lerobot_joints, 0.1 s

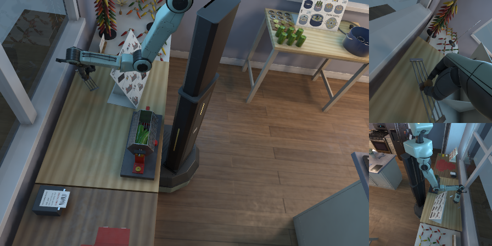R joints -40 16 84 -32 -110 98, 503 227 140, -7 7 -99, 39 -92 -9, 9, tips 19 36 148, 22 73 150, 8 53 76, -13 50 69. Torso joints 824. Base. Camera -460 956 1352, 21 -54 -81, -83 -54 15
{"j1.pos": -40.2, "j2.pos": 15.8, "j3.pos": 84.5, "j4.pos": -31.5, "j5.pos": -109.6, "j6.pos": 97.9, "grip.pos": 8, "thumb_x.pos": 18.7, "thumb_y.pos": 35.6, "thumb_z.pos": 148.3, "index_x.pos": 22.2, "index_y.pos": 73.3, "index_z.pos": 149.9, "middle_x.pos": 8.4, "middle_y.pos": 53.4, "middle_z.pos": 76.5, "ring_x.pos": -13.3, "ring_y.pos": 50.0, "ring_z.pos": 68.5, "t1.pos": 823.5, "forward.pos": 0.0, "left.pos": 0.0, "turn_left.pos": 0.0}

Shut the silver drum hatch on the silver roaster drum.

{"j1.pos": -44.7, "j2.pos": 10.2, "j3.pos": 96.9, "j4.pos": -31.6, "j5.pos": -108.1, "j6.pos": 84.4, "grip.pos": 0, "thumb_x.pos": 23.2, "thumb_y.pos": 62.6, "thumb_z.pos": 139.2, "index_x.pos": 25.5, "index_y.pos": 47.1, "index_z.pos": 139.0, "middle_x.pos": 8.4, "middle_y.pos": 53.8, "middle_z.pos": 76.1, "ring_x.pos": -13.3, "ring_y.pos": 51.9, "ring_z.pos": 67.9, "t1.pos": 823.6, "forward.pos": 0.0, "left.pos": 0.0, "turn_left.pos": 0.0}
